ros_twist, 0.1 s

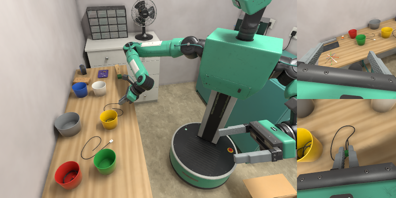R 467 -483 62, 35 -62 -71, -87 -49 0, 11. L 642 90 322, 53 -80 -27, -83 -42 -38, 110. Camera 974 48 693, -64 -42 -65, -55 83 0

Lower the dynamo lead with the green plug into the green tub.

right_twist: {linear: {x: 0.054, y: -0.021, z: 0.209}, angular: {x: -0.05, y: -0.03, z: 0.42}}
right_gripper: {position: 0.000}
left_twist: {linear: {x: 0.000, y: 0.000, z: 0.000}, angular: {x: 0.00, y: 0.00, z: 0.00}}
left_gripper: {position: 0.110}
